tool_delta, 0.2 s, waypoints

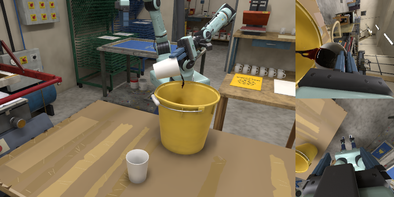R -136 141 1326, 0 100 0, -32 0 95, 94. L 112 228 885, -66 27 -70, -38 -93 -1, 10. Camera 639, 1 42 91, 100 -2 0

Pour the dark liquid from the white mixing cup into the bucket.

R500500500 L510489498487498489490
